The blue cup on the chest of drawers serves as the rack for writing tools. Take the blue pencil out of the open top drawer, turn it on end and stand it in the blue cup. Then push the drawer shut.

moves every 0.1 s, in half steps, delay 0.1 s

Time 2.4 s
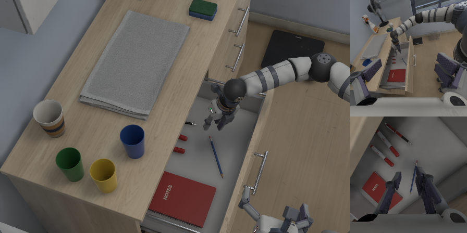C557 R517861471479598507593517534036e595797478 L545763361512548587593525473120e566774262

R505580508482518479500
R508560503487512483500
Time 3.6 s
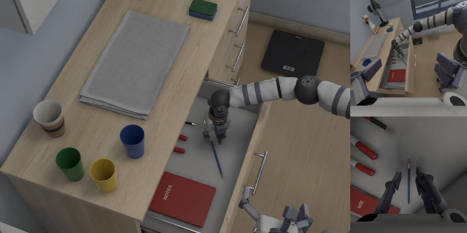C557 R519885471492600498597508523036e588808467 L545763361513548587593525472120e566774262

R500534500
R500518500
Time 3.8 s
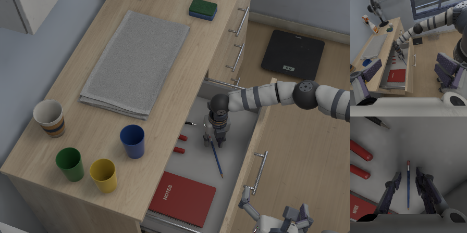C557 R519888471492600498597508523036e587810465 L546763361513548587593525472120e566774262

R500512500500500500464
hold
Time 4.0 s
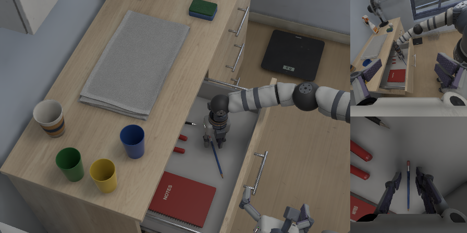C557 R519888471492600498597508523036e587810465 L546763361513548587593525472120e566774262

hold
hold
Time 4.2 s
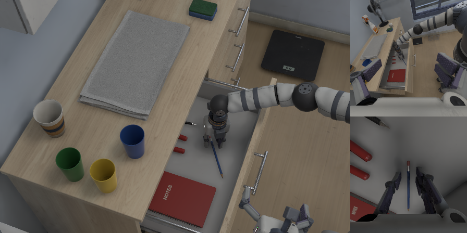C557 R519888471494600499597506523027e587810464 L546763361513548587593525472120e566774262

hold
hold
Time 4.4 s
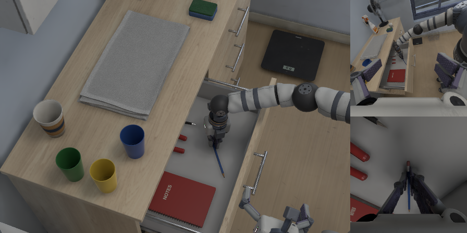C557 R519889471493600498597507523007e587810465 L546763361513548587593525472120e566774262

hold
hold
R494484494e507498511
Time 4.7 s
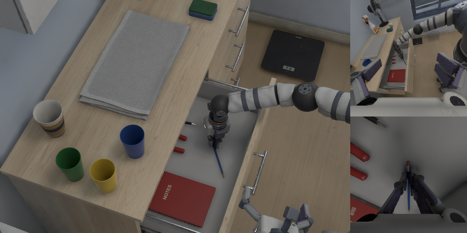C557 R519889471493600498597507523007e587810465 L546763361513548587593525472120e566774262

R491456489500498504500e512484523
R487422485505494508500e515462535
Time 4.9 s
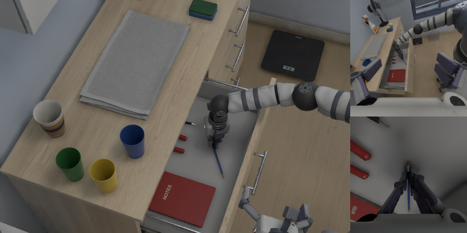C557 R518887471492600498597508523007e587810465 L545763361513548587593525472120e566774263

R484400479507490510500e515448535
R482398475507486511500e512450529
